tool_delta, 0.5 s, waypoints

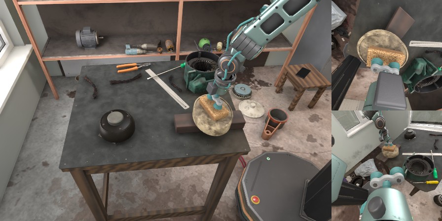R 426 405 937, -46 50 -73, -84 2 55, 40. L 192 601 622, -10 99 6, -41 -10 91, 40. Camera 1530, 2 72 69, 100 -2 0

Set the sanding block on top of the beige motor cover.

R500499500 L499500431472520500500
